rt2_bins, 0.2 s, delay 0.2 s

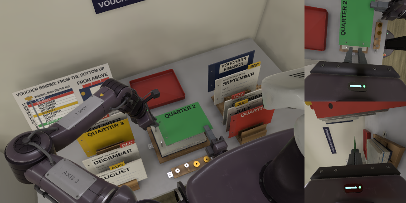R 423 -102 113, 100 1 0, 0 0 -100, 1. L 485 100 201, 0 -40 -92, -100 -1 0, 16. Base. Camera 6 198 1034, 56 -12 -82, -33 -94 -9

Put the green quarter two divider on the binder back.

0 128 135 125 128 128 128 254 125 113 128 120 130 128 217 128 128 128
